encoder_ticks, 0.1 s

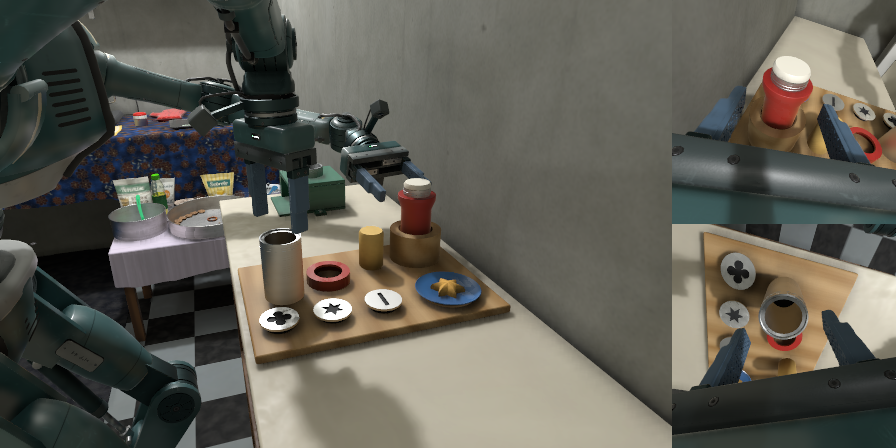R joints 119 42 -119 124 -76 72 -131, 362 -153 133, 0 0 -100, -42 91 0, 76. L joints 69 21 -83 65 -31 38 -84, 581 -70 115, 13 -96 -26, -99 -13 0, 76. Torso joints 345. Base. Camera 265 -712 352, 28 88 -39, 95 -31 -3
3405,2525,698,3458,1182,2867,562,76,2838,2285,1106,2784,1698,2483,1087,76,345,0,0,2048

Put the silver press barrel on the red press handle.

3398,2524,693,3459,1173,2862,567,76,2838,2285,1106,2784,1698,2483,1087,76,345,0,0,2048
